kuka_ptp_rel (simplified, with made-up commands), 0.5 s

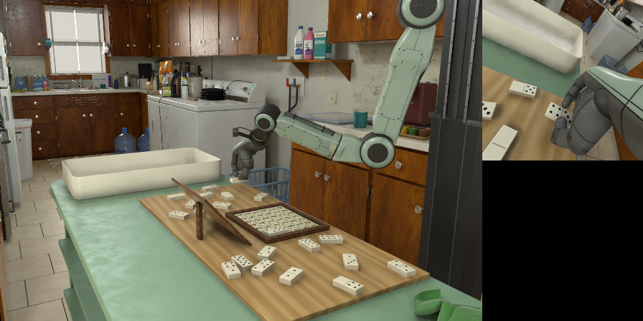R joints 27 7 104 -25 -83 55, 523 -301 49, 15 3 -99, 13 -99 -1, 10, tips 22 35 129, 24 75 131, 8 52 81, -14 49 72. Torso joints 722. Camera 816 1125 446, -20 -95 -22, -98 21 0

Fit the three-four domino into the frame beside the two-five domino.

PTP_REL {A1 -4.38, A2 -5.12, A3 9.35, A4 7.78, A5 0.97, A6 -14.37}
GRIP(0.0)
SET_middle({middle_x 0.0, middle_y 1.1, middle_z -3.4})
SET_ring({ring_x 0.0, ring_y 0.8, ring_z -2.4})
